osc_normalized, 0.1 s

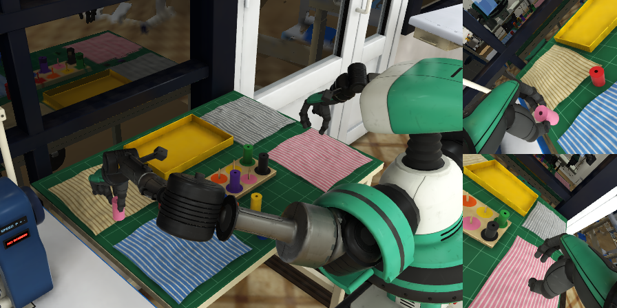R 511 -262 950, -1 0 -100, 100 1 -1, 38, tips 15 20 124, 24 73 125, 7 73 125, -10 41 66, -22 39 60. L 638 343 911, 0 -1 -100, -98 19 0, 22, tips 15 -26 124, 24 -64 125, 6 -62 125, -10 -41 57, -22 -42 52. Base. Camera -272 853 1764, 58 -58 -57, -68 -73 4

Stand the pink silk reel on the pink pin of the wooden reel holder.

[0.000, 0.000, 0.000, 0.000, 0.000, 0.000, 0.19, 0.000, 0.000, 0.000, 0.000, 0.000, 0.000, 0.000, 0.000, 0.000, 0.000, 0.000, 0.000, 0.000, 0.000, 0.000, -0.085, -0.069, 0.046, 0.000, -0.003, -0.013, 0.85, 0.000, -0.006, 0.000, 0.000, 0.000, 0.000, 0.000, 0.000, 0.000, 0.002, -0.011, -0.005, 0.000, 0.000, 0.000, 0.000, 0.000, 0.000]
